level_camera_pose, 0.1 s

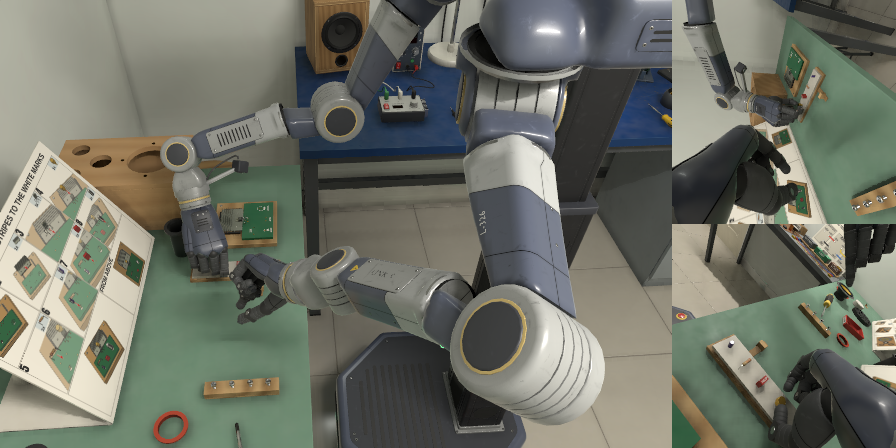R -226 834 742, 0 100 0, 38 0 -93, 9, tips 18 30 107, 18 64 108, 6 44 74, -10 40 66, -21 39 59. L -140 704 539, -67 73 -17, 24 -1 -97, 4, tips 15 -33 125, 16 -60 125, 6 -44 74, -10 -40 66, -21 -39 59. Base. Camera 855, 1 69 72, 100 -1 0
R443709436500600500538500407009t500500500i500500500m500500500r500500500l500500500 L465676385433573483524499403004t500500500i500500500m500500500r500500500l500500500 B500500500

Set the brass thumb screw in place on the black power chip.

R443708436500600500537500407007t500502500i500497500 Lt500501499i499500500m500500499l500500499
